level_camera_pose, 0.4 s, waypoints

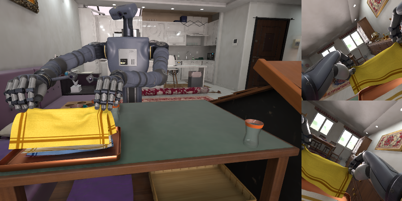R -320 133 428, 27 67 -70, 9 -74 -67, 0, tips 16 46 121, 21 58 125, 4 53 123, -12 52 122, -28 55 109. L -142 141 452, -3 67 -74, -8 74 67, 0, tips 16 -44 122, 21 -57 126, 4 -54 124, -12 -50 121, -27 -53 109. Base. Camera 286, 0 26 97, 100 0 0
R420533357527567430509426433000t500500500i500500500m500500500r500500500l500500500 L464535363497567426492574567000t500500500i500500500m500500500r500500500l500500500 B500500500

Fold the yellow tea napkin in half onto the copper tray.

R416534351529562427510422438000t502510495i499489496m500500499 L460537359499562422490578562000t501487495i499512495m500502499
